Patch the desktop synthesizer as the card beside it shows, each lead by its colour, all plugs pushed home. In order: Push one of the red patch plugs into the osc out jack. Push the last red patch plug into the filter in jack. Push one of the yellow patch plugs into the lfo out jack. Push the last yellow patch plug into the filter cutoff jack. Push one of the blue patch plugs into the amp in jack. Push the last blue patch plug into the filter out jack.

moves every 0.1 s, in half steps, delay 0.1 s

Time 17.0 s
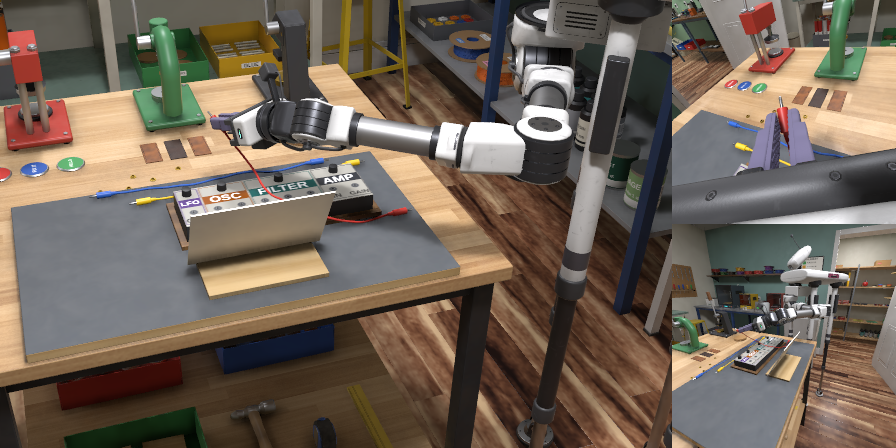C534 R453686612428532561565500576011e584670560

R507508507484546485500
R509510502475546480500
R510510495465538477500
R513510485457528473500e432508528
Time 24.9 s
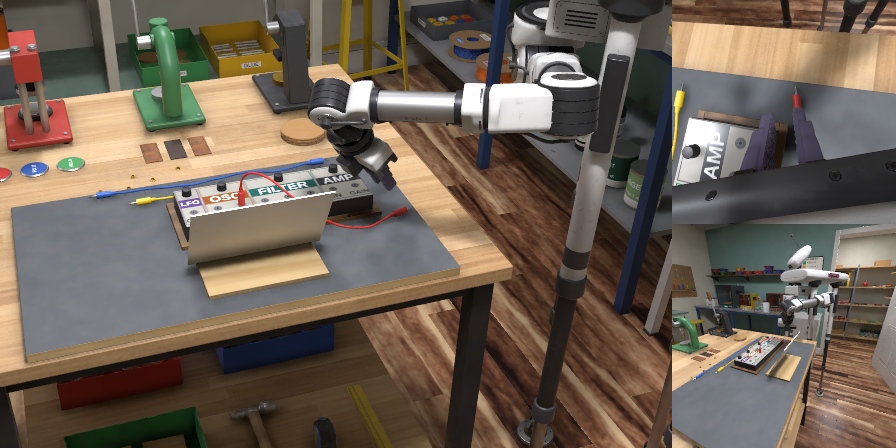C534 R530708594548580537560501420020e591650561

hold
R500500500
R500500500500500500500
R501502499500500500503
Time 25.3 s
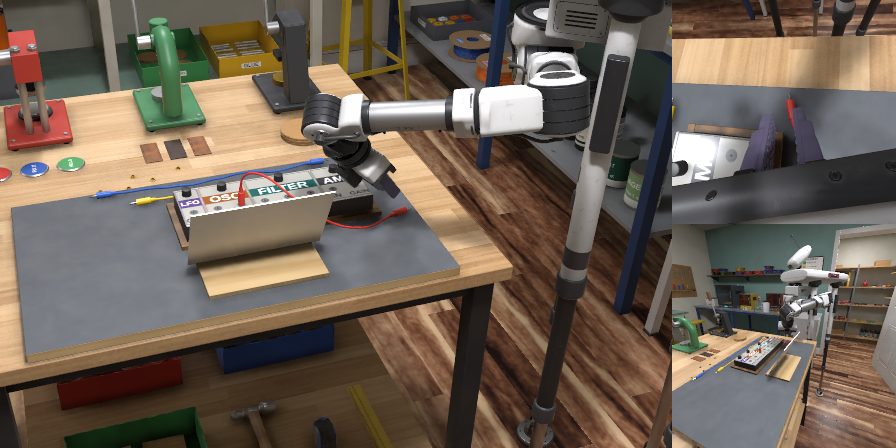C534 R531709594551578537558501419020e590650561

R506512500
R510526501500502497500
R514536502
R516540503
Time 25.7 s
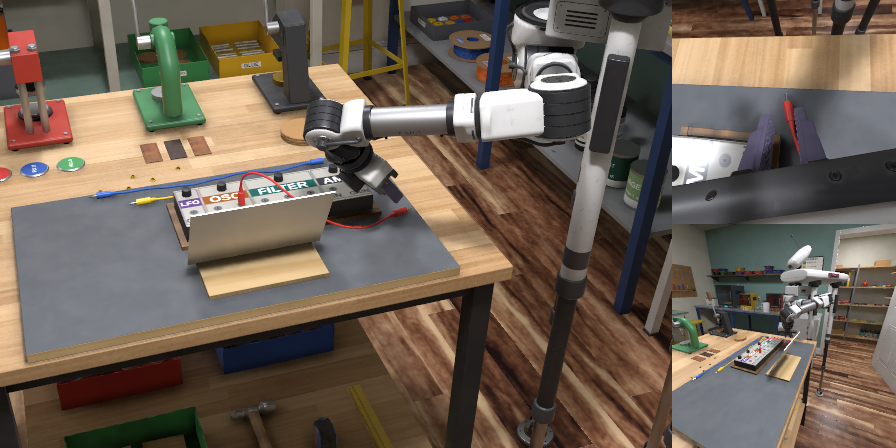C534 R532712594552577537557500418023e591652561

R517538505
R516532506
R512524505
R509516505
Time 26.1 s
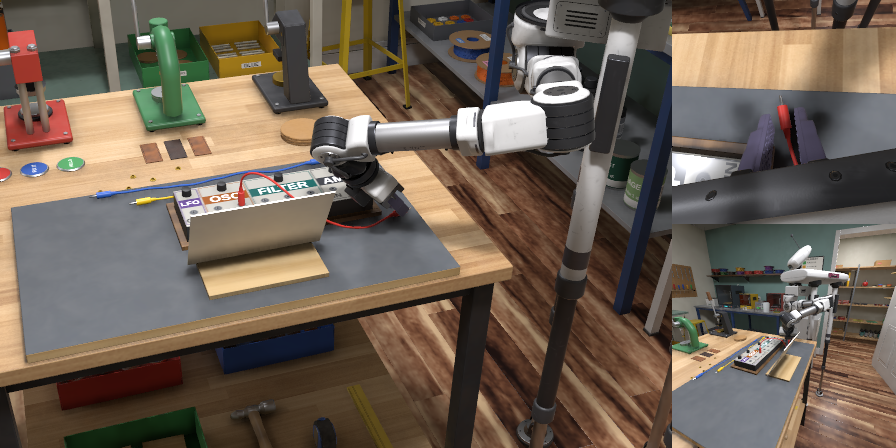C534 R536720595552577536557500418023e593656560

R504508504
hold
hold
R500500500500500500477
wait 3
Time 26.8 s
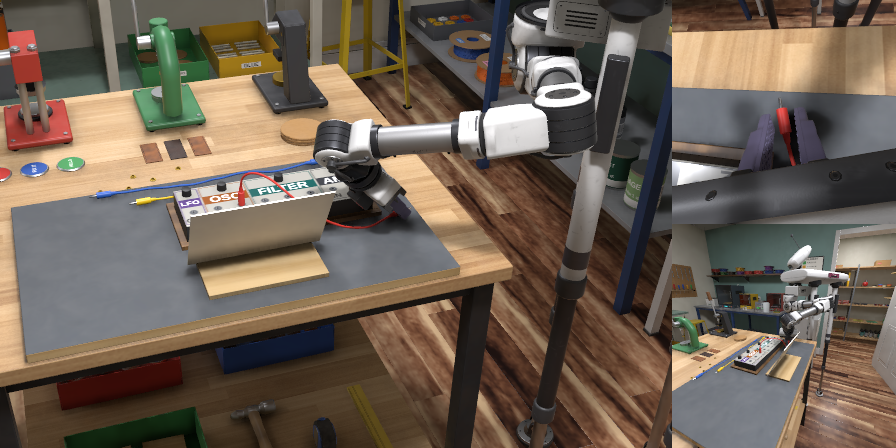C534 R536721596552577536557500418023e593657560

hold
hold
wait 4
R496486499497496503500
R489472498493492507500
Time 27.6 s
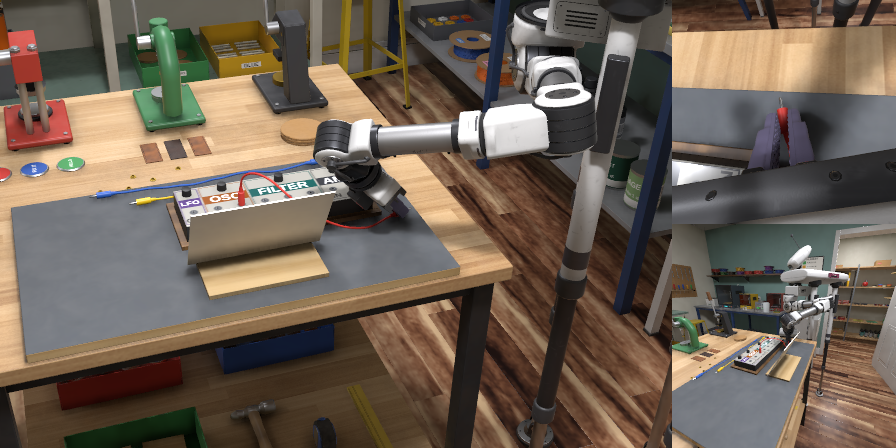C534 R536720596552578537558500419011e594656560

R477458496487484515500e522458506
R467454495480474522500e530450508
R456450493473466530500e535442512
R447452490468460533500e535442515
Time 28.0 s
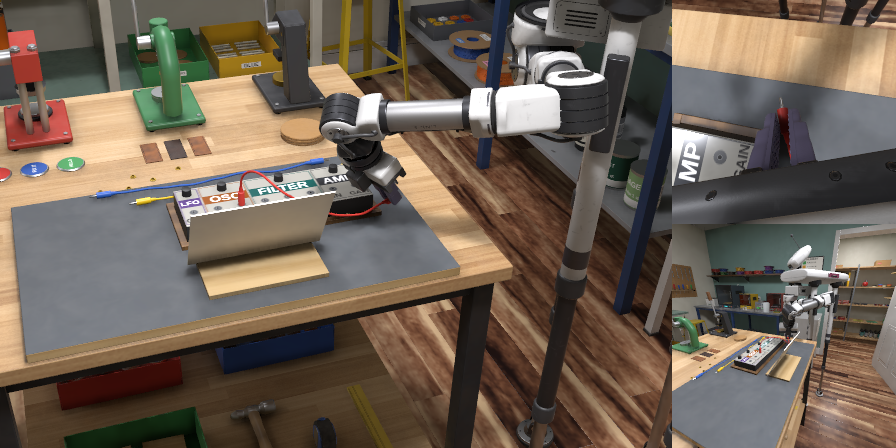C534 R530711594534588532571499429012e599647561

R440456492462458533500e527468508
R436464491458458532500e510496501
R430474491456458528500e486508498
R424480492455458524500e462498504
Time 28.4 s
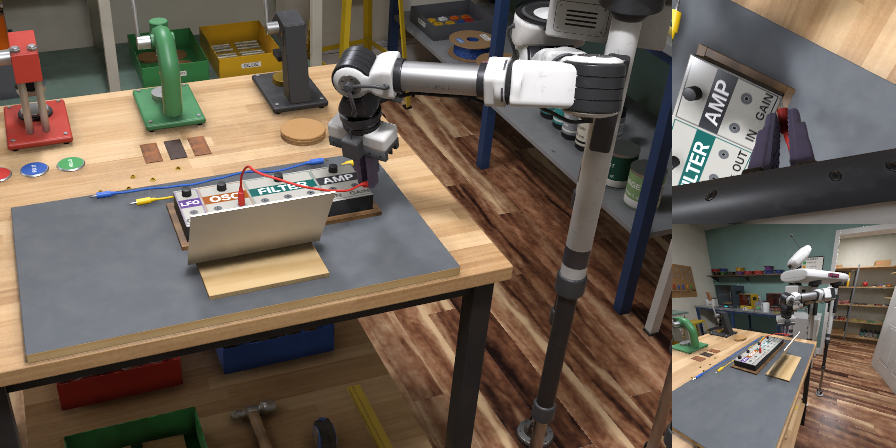C534 R517704592507599511588499453011e601643562

R420488496453458520500e437496508
R419490495452458518500e417484518
R419492495450458514500e402488523
R419492495448458510500e386478538
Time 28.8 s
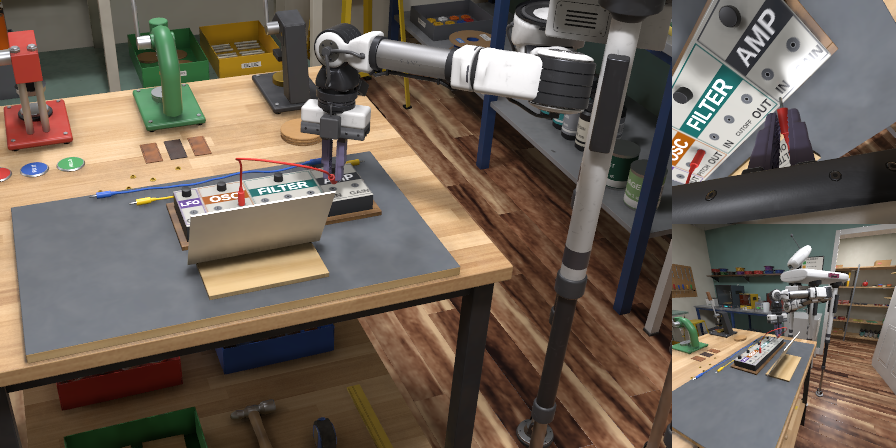C534 R501701591496598478598499481011e585641565

R420496496449458506500e376472556
R422496495448458502500e371466573
R428498497448458499500e368484583
R432500498449460495500e369500590
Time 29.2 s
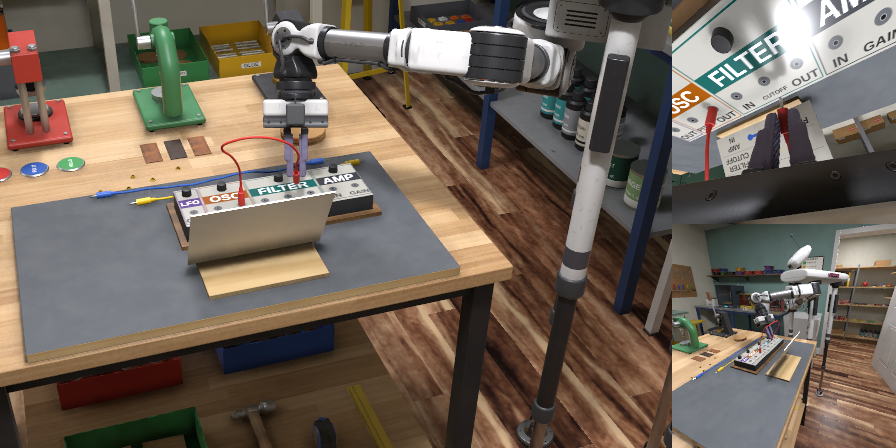C534 R486700591506584446599499510011e560636578

R443508501454464491500e385508590
R455512503463470491500
R472514502474478493500
R484516500486488495500
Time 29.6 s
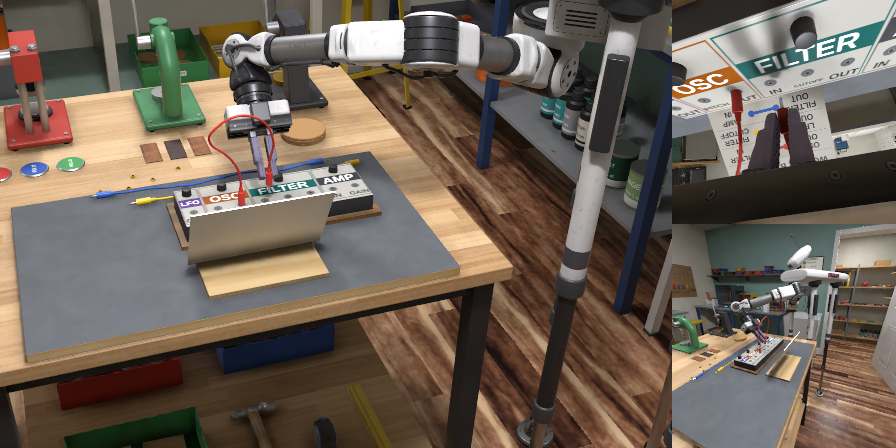C534 R477701591522567430595500530011e543638591

R496512499
R500504500497498500500
R500500500
R500500500500500500500
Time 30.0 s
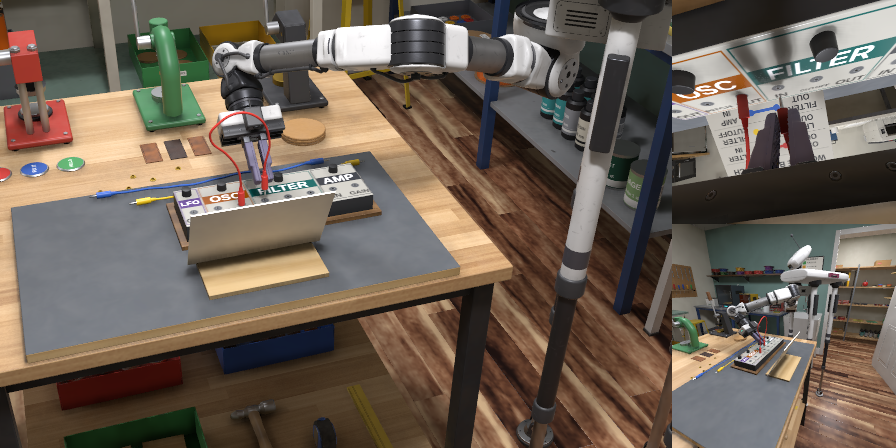C534 R475703591526564428594500534011e538641595

hold
hold
R500504500
R499508499
R499512499
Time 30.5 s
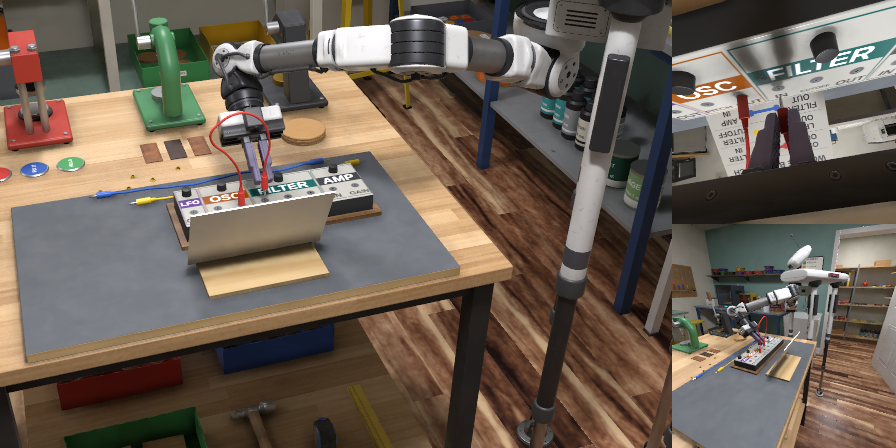C534 R475704591526564428594500534011e538642595

R500510500
R500510500
R500510500
R500512500
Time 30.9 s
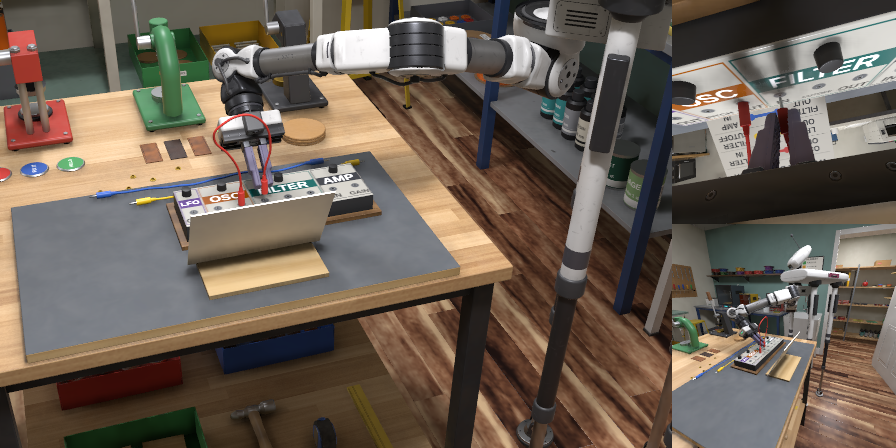C534 R475706591526564428594500534011e538642595

R500512500
R500512500
R500514500
R500518500
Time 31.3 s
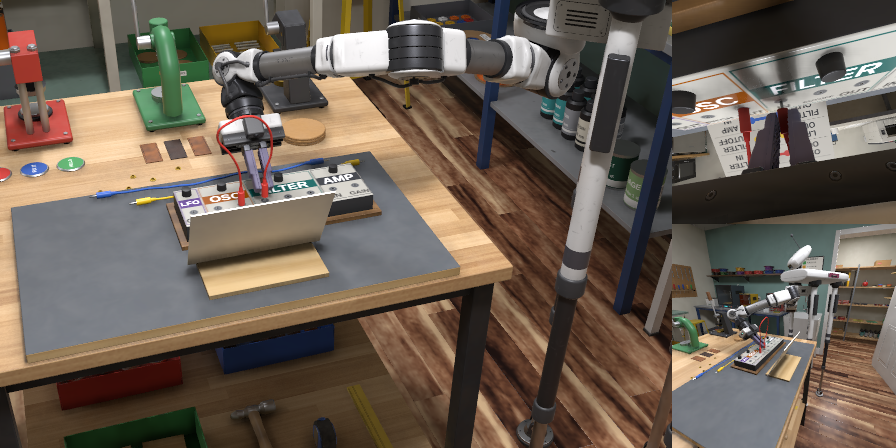C534 R475708591526564427594500534011e537644595

R500516500
R500518500
R500522500
R500522500
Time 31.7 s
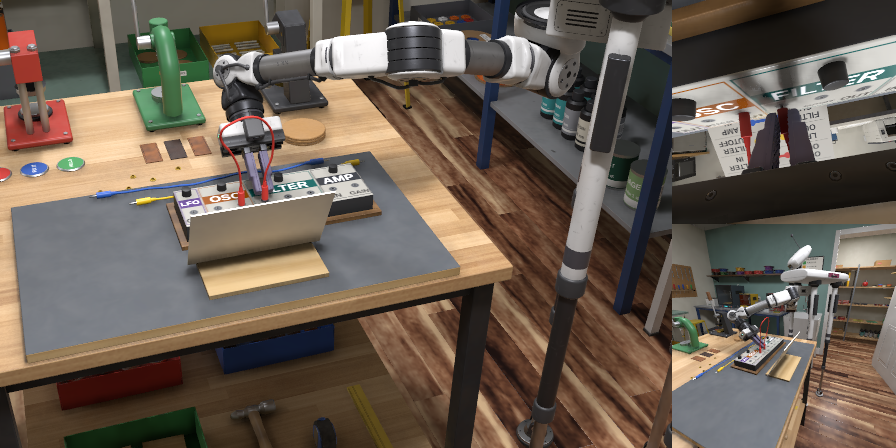C534 R475709591526563427594501534011e537645595

hold
hold
R499510499
R500504500
R500502500
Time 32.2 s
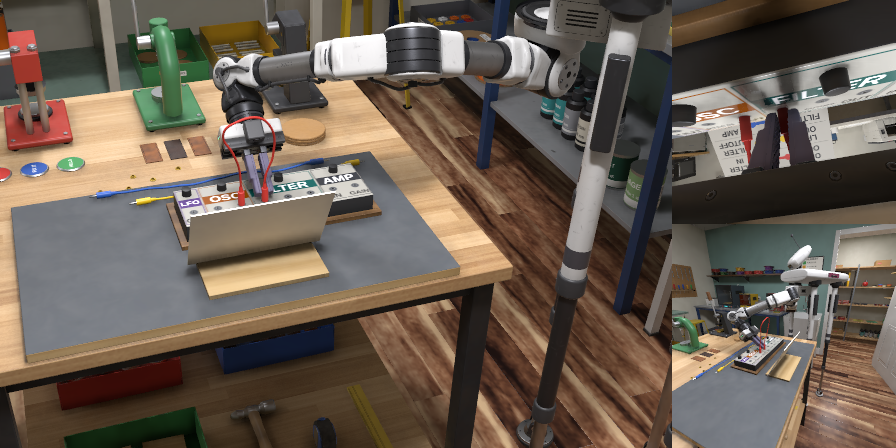C534 R475709591526563427594501534011e537645595

hold
hold
R500502500501500499515
hold
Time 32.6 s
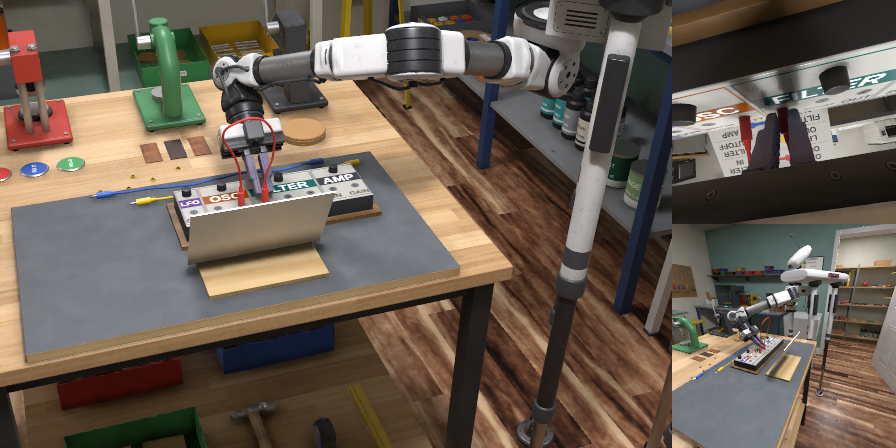C534 R475709591526563427594500534011e537644595

hold
R500502500501500501500
hold
hold
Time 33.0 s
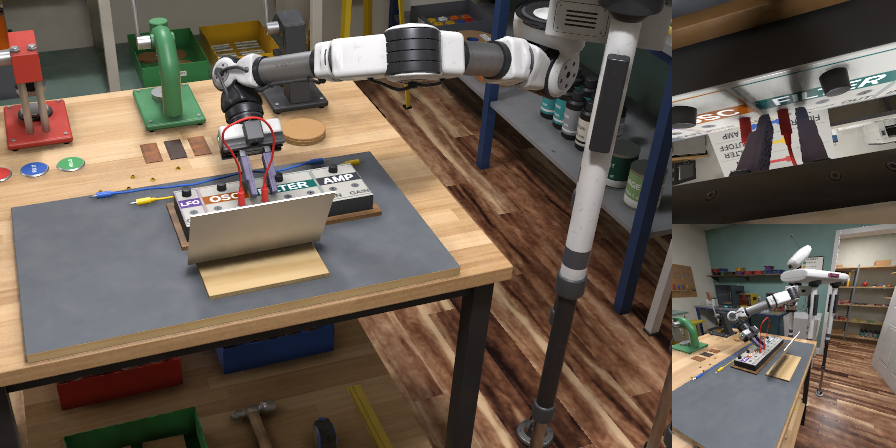C534 R475710591526564428594500534026e537645595

R498494506
R493484517501498501500
R489474530506494502500
R487468539514486505500
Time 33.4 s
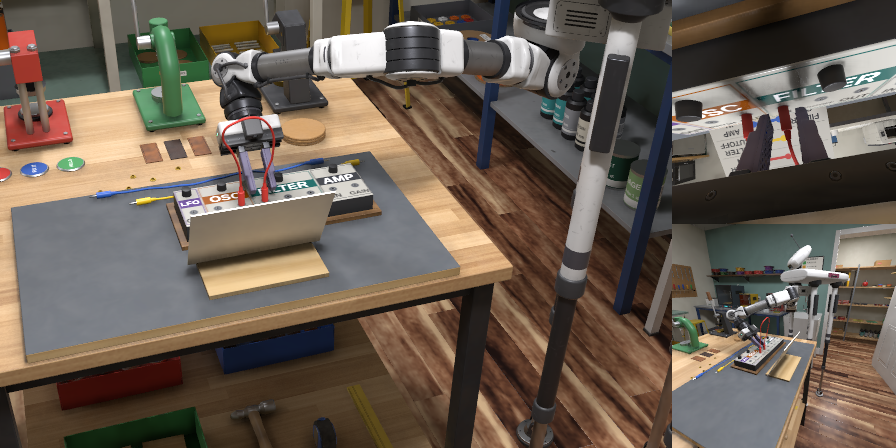C534 R474707594527565429594500535026e536644596

R486466543522476509500e491488519
R484468545529466515500
R480472544535458521503
R477478538538454526500
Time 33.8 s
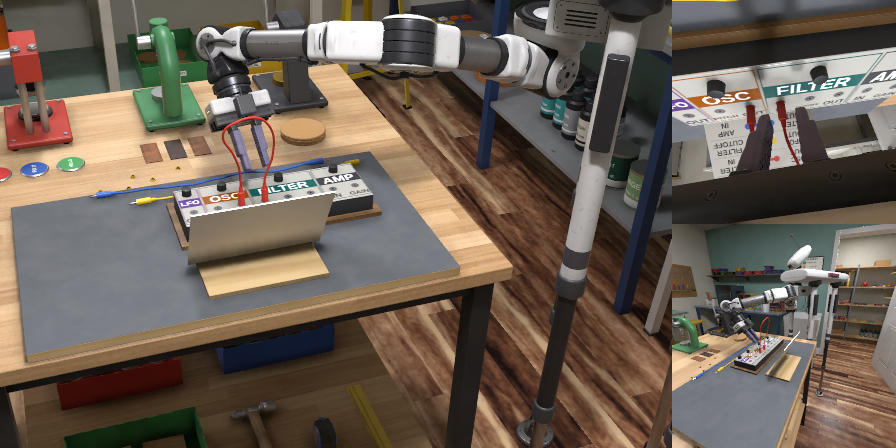C534 R471701603533580450584500555026e535643599

R466482529537454530500
R459486519533454532500
R448492510532454534500
R441496504529454537500
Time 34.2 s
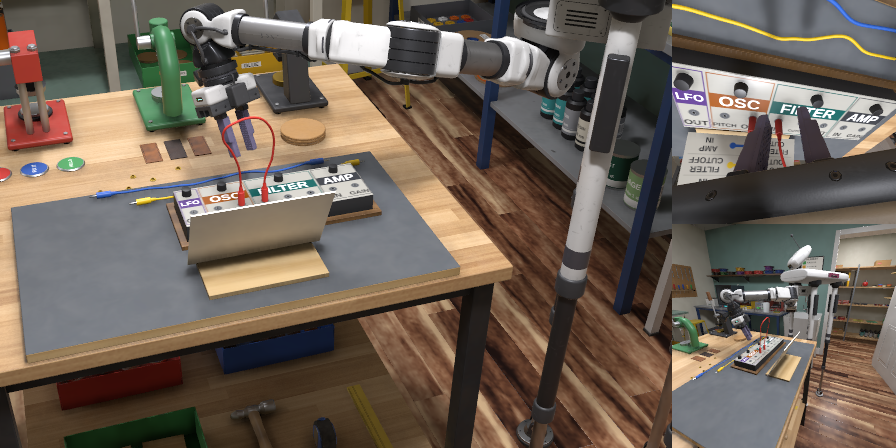C534 R463698608524595480562500578029e536645596

R436498500525454541500
R435498501522454544500
R436498500520456544500
R438500498515456546500
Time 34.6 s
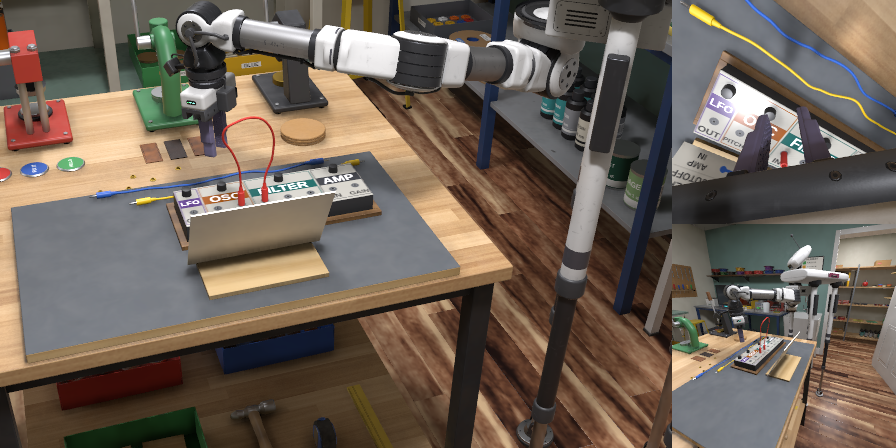C534 R450697608499600500534500594029e540647590

R440504498513454546500
R448512499509454548500
R455518500506456548500
R463526499500456548500
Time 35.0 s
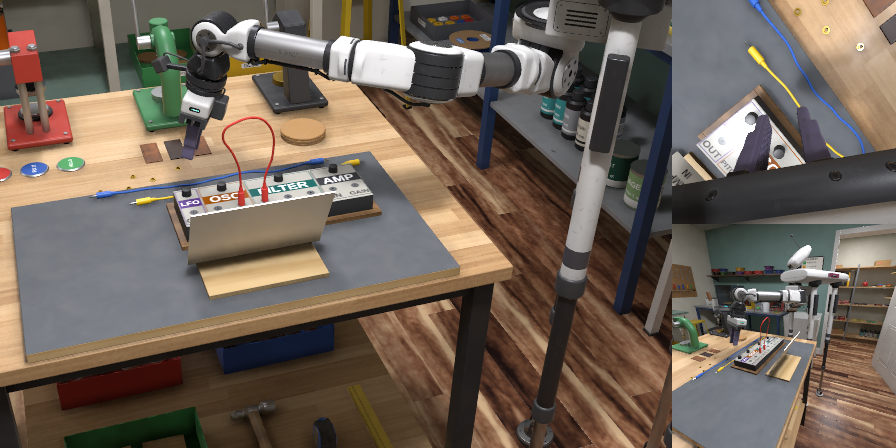C534 R440699607470596501506500600029e544648585

R466530499496456547500
R470532500494456546500
R473528500494460540500
R479524500492466533500
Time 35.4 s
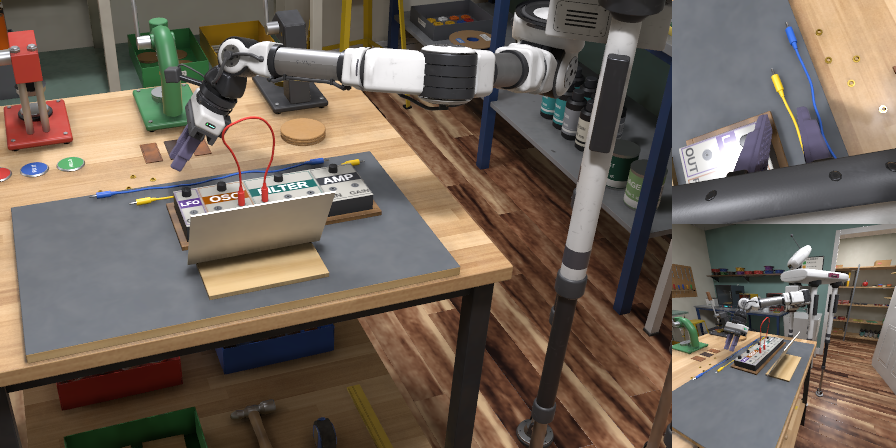C534 R433705606442579483473501596029e550647581

R484516500493476523500
hold
hold
hold
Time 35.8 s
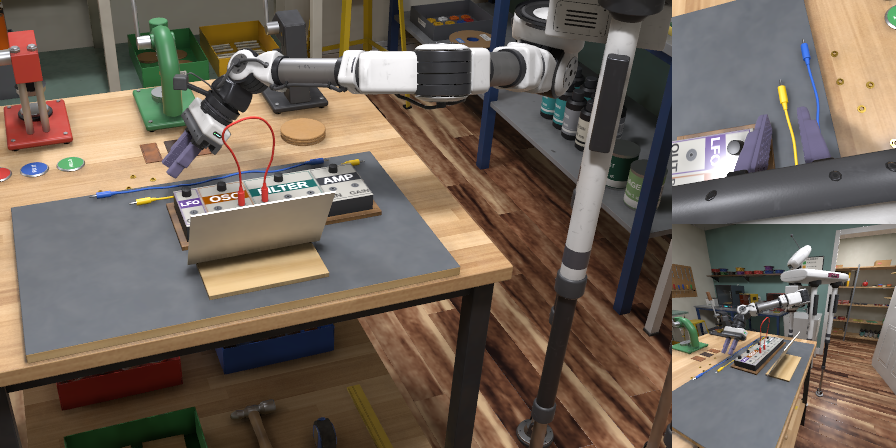C534 R431707606436572474463500593029e548647582

hold
R487512494500500500495
R474526487
R462538482
R458542484
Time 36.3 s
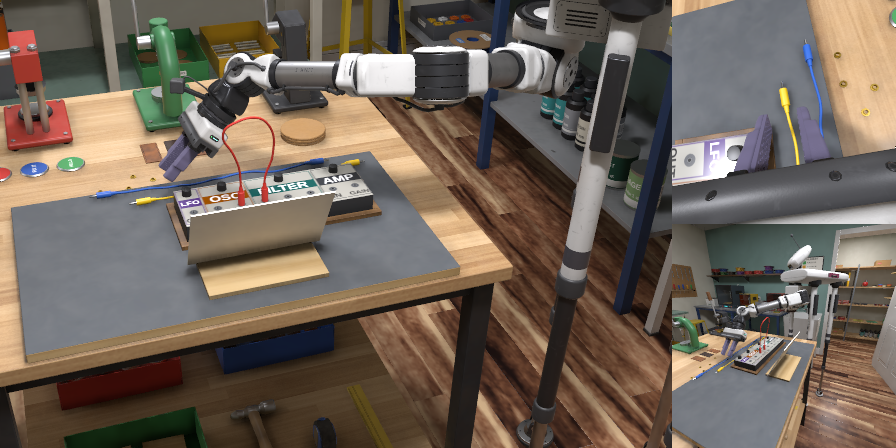C534 R427710605436572474463500593024e545651583

R461542484
R468538488501500501500
R477526490
R485518492
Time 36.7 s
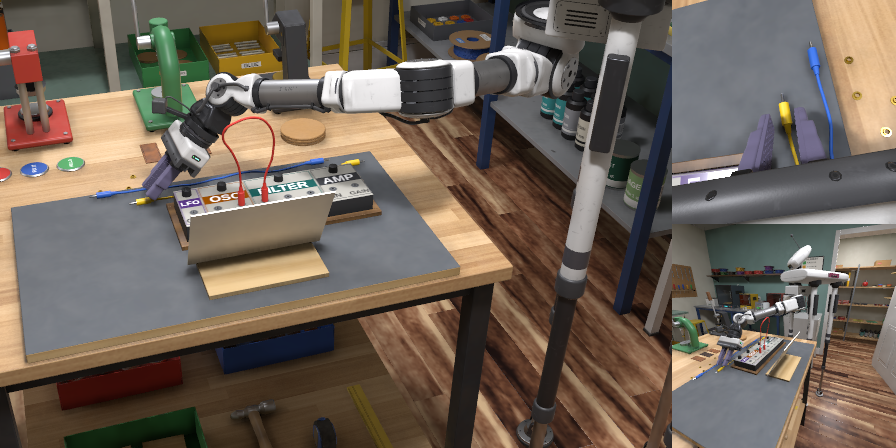C534 R420718602436572474463500593024e541657586

R493510496500500500500
hold
hold
R501498501500500500477
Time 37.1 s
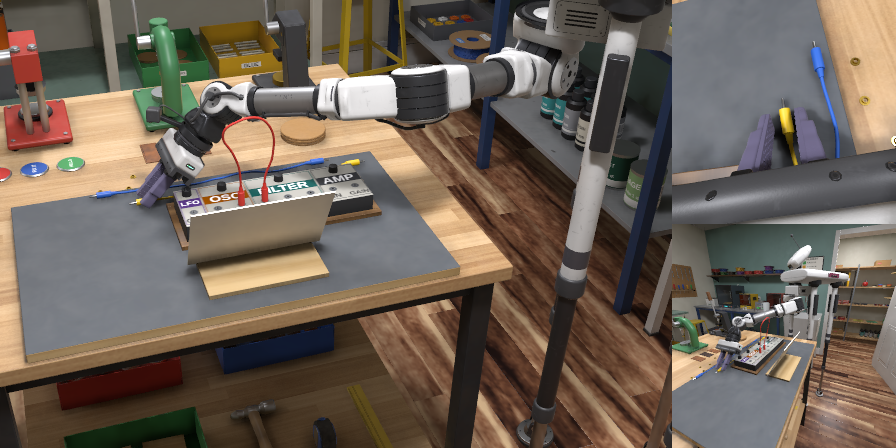C534 R419720601436572474463500593024e540658586

hold
R500500500
hold
hold
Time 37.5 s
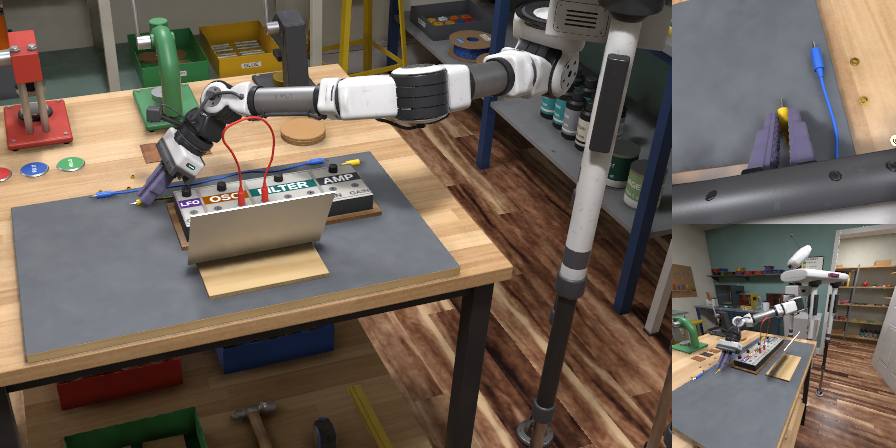C534 R419720601436572474463500593011e540658586

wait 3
R500488500500502494500
R503476500498506490500
R504464498496514483500
R508464497496522475500
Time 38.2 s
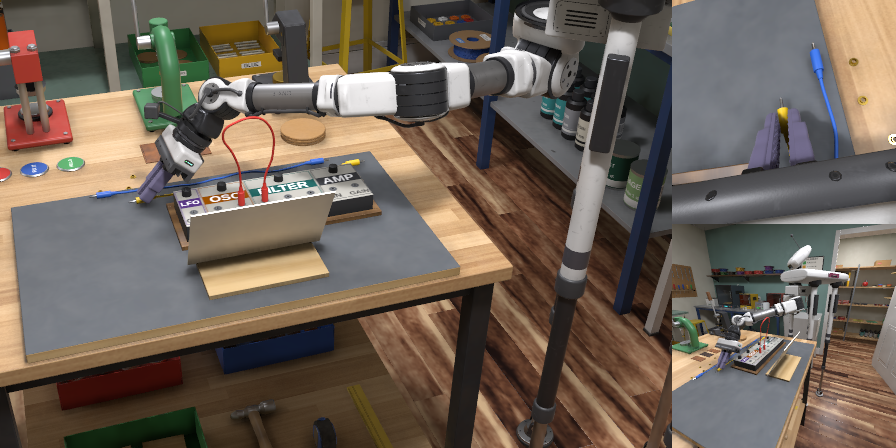C534 R419718601438574475464501593011e540657587

R510462498491530468500
R513466498488534462500
R513468498482538460500
R514468496478540462500
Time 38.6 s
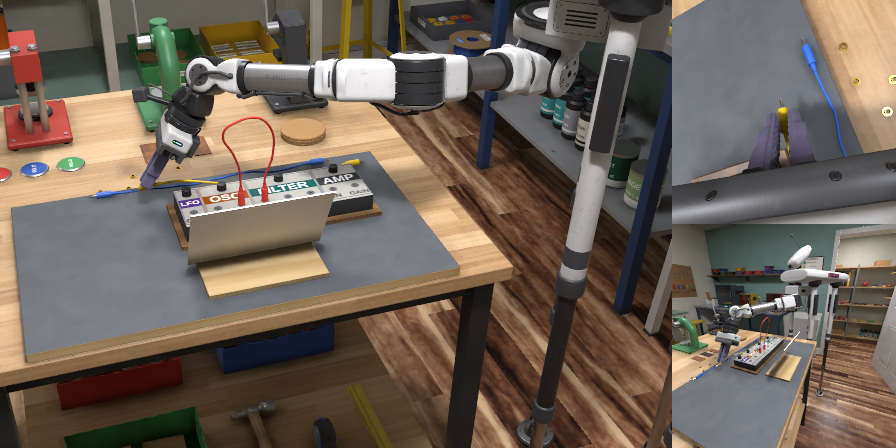C534 R421710600453586482487513598011e536653592

R519470493475542462500
R523474489475544462500
R530480484476544458500
R536484481476544455500
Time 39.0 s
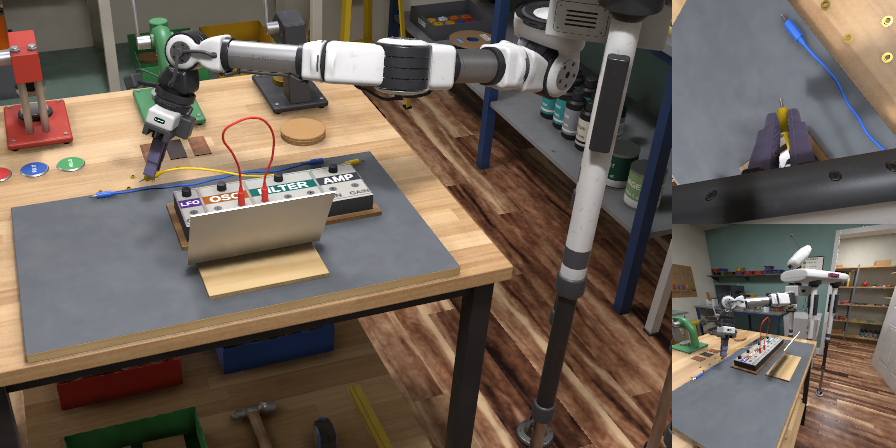C534 R426704599472593479522528594011e531650600

R540486476475544456500
R541488475473546455500
R540490474472546456500
R537492474473544458500
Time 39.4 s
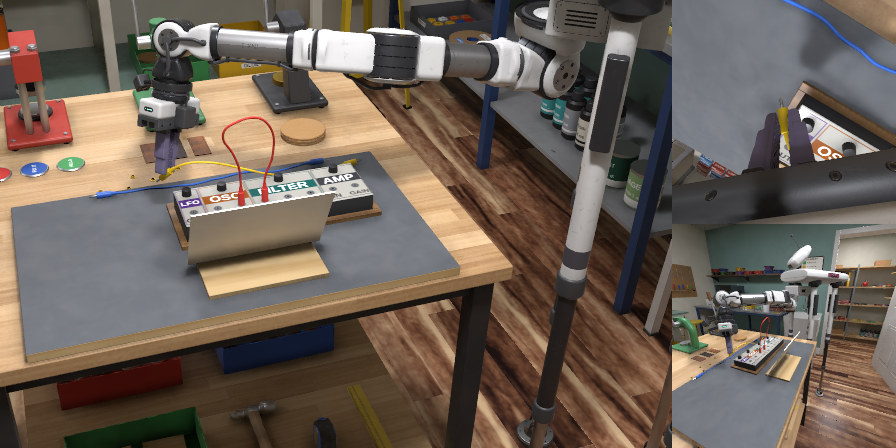C534 R433702595491595470553531579011e528650605

R532494473475544459500
R527496473476542460500
R521500473478542462500
R518502473477540463500
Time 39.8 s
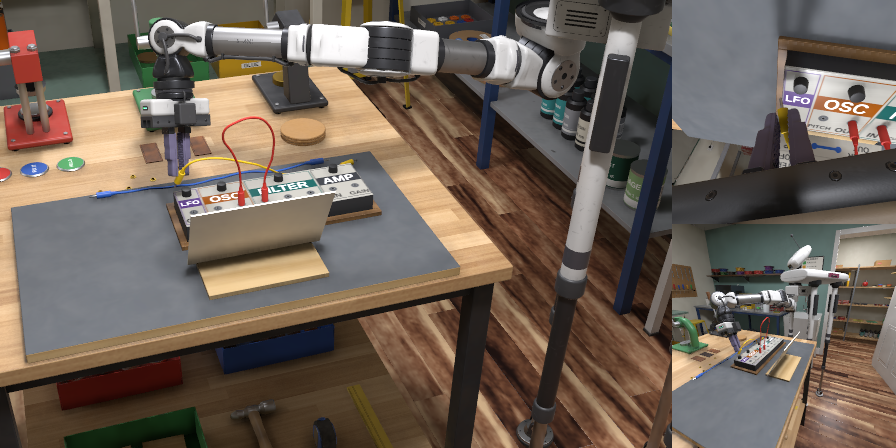C534 R440700589507587452584521550011e526649610

R518502473475538465500
R517502472474534469500
R515506474476530476500
R514510475479524481500
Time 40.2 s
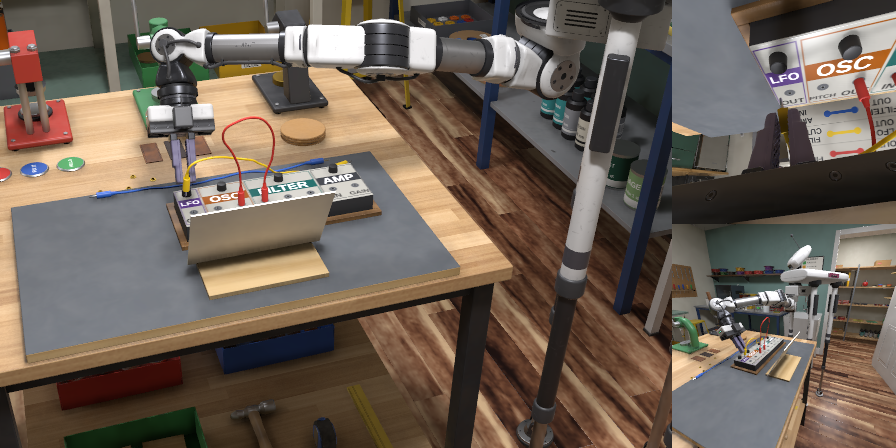C534 R443701584512576436597505524011e526649610

R510514480485516490500
R508514485491508495500
R504510493
hold
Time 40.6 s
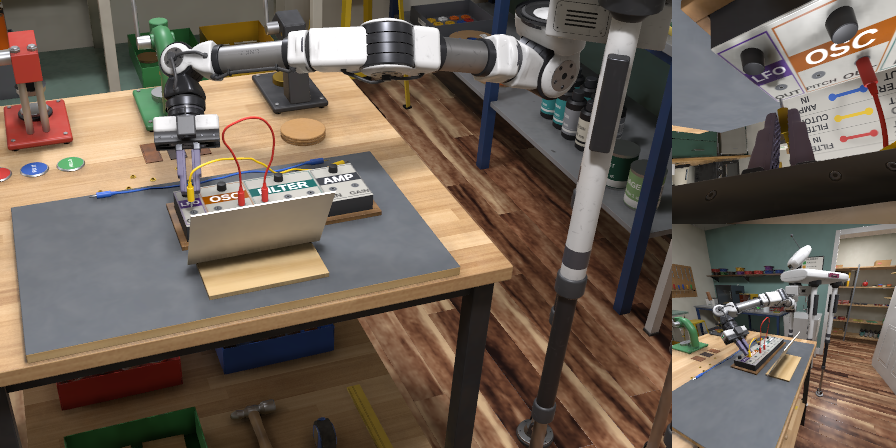C534 R445703580510568428599500514011e527648608

hold
hold
hold
R500502503
R502504507
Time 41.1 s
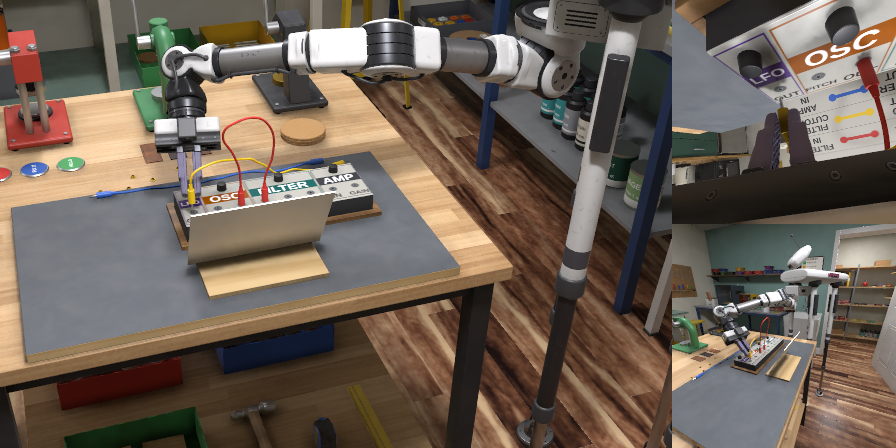C534 R445703580510568428599500514011e527648608

R502506507
R502504504
R500504500
R500504500
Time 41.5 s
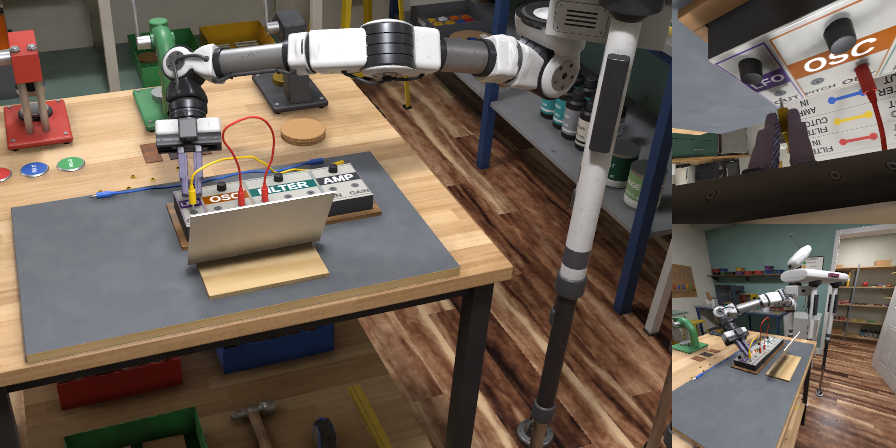C534 R445704581510568428599500514011e527648608

R500508500
R500510500
R500512500
R500512500
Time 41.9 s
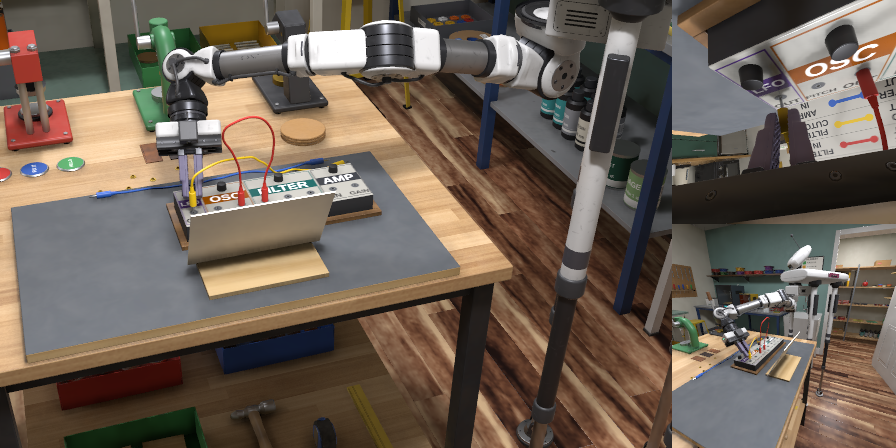C534 R445706581510568428599500514011e527649608

R500514500
R500516500
R500518500
R500516500
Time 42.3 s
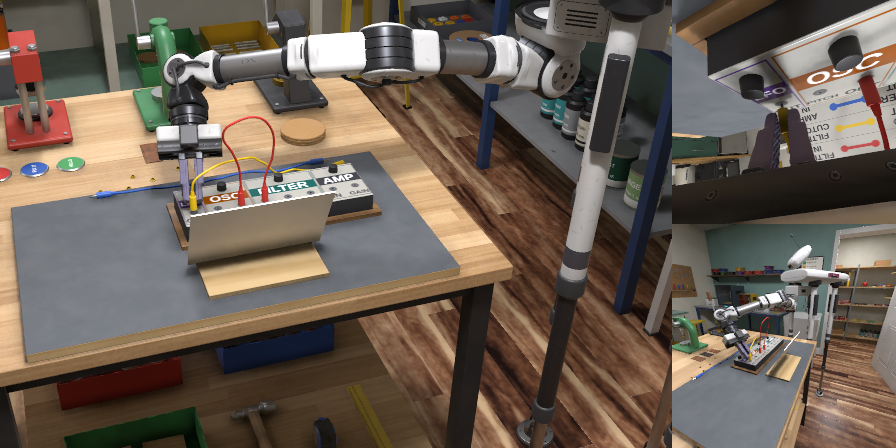C534 R445707581510568427599500514011e527650608

R500520500
R500522500
R500522500
hold
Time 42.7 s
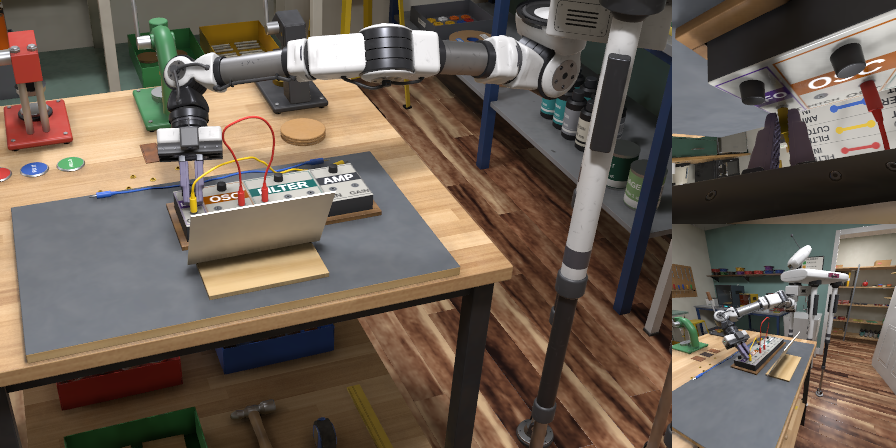C534 R445709581510567427599501514011e526651608

R500512500
R500508500
R500502500
hold
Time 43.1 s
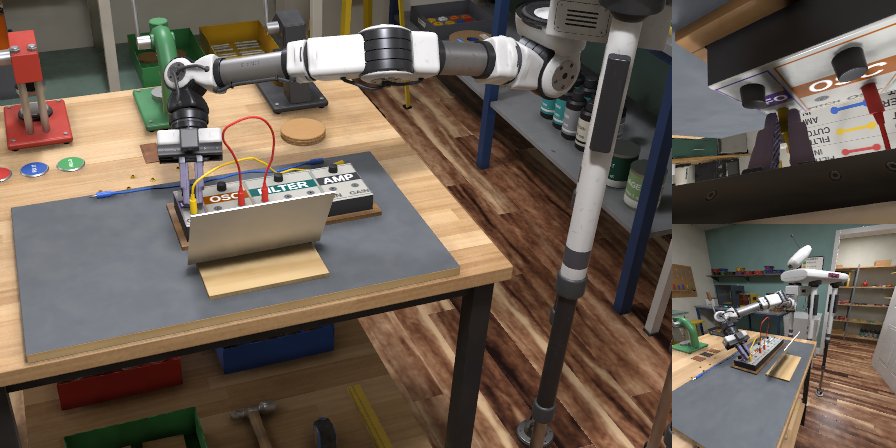C534 R445709581510568427599501514011e527651608

hold
hold
hold
hold
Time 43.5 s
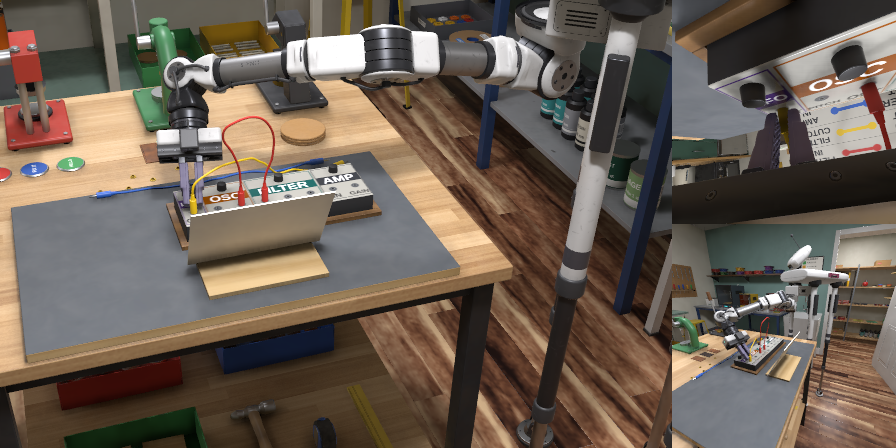C534 R445709581510568427599500514011e527651608

hold
hold
hold
hold
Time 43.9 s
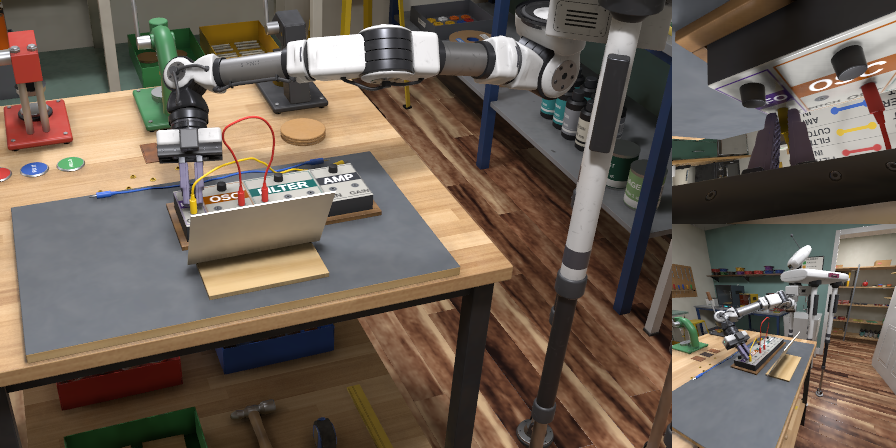C534 R445709581510568427599500514011e527651608

hold
hold
hold
hold
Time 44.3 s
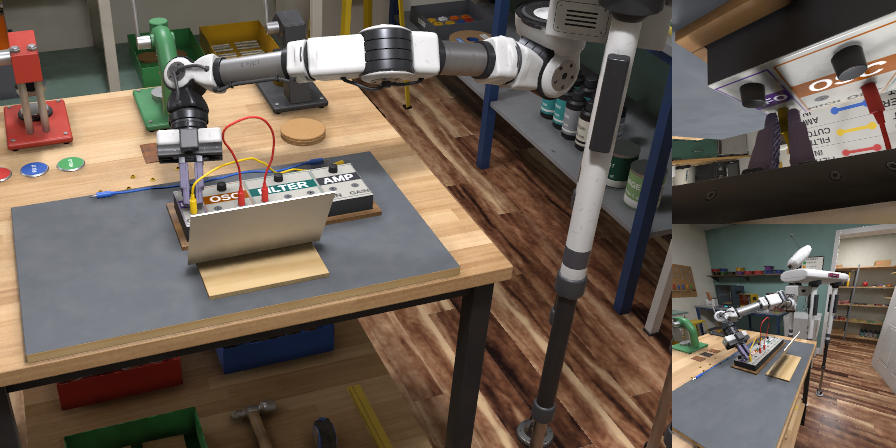C534 R445709581510568427599500514011e527651608

hold
hold
hold
hold
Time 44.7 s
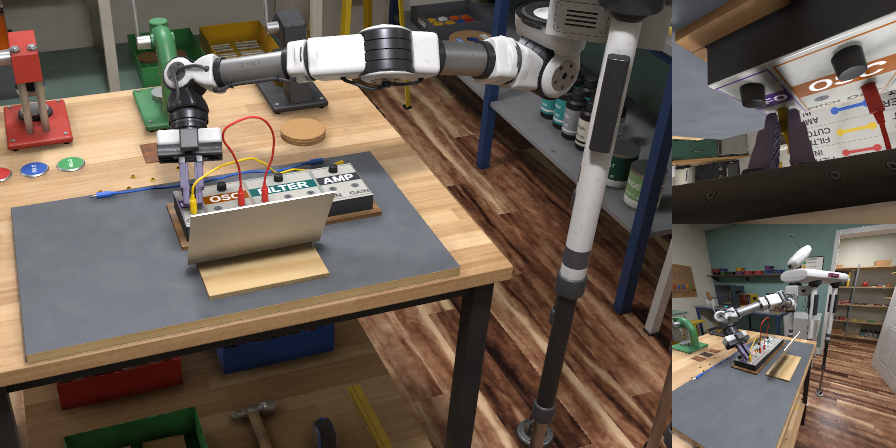C534 R445709581510568427599500514011e527651608

hold
hold
hold
hold
